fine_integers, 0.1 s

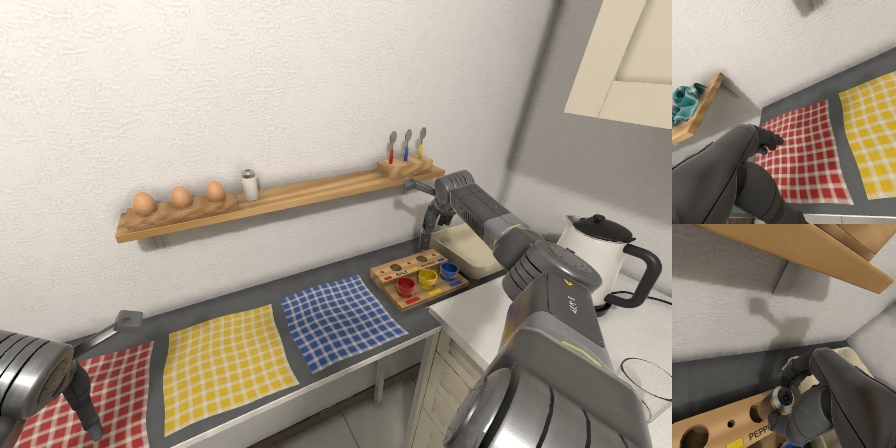R 351 -823 133, 13 6 -99, 38 -93 -1, 25, tips 15 25 124, 24 65 125, 6 65 125, -10 42 56, -22 41 51. L 512 -17 135, 0 0 -100, -100 0 0, 96, tips 15 12 123, 21 -106 124, 4 -106 125, -13 -107 122, -28 -104 102. Base. Head -49 30. Camera 51 -73 602, 57 -65 -50, -75 -66 0
35127,-82327,13324,-30452,-5957,-2101,2521,1541,2505,12391,2425,6537,12531,615,6516,12490,-1047,4205,5626,-2183,4137,5107,51245,-1687,13545,-22224,22196,38,9600,1502,1196,12309,2111,-10565,12424,398,-10619,12530,-1257,-10691,12154,-2814,-10439,10221,0,0,0,-8509,5193

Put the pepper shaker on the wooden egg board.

35236,-82461,11287,-30512,-5944,-2130,1069,1618,3571,12155,2335,5956,12390,598,5956,12297,-1022,4190,5623,-2119,4094,5137,51233,-1682,13530,-22228,22200,25,9600,1501,1195,12310,2112,-10563,12425,398,-10616,12531,-1257,-10692,12153,-2814,-10437,10222,0,0,0,-8505,5194
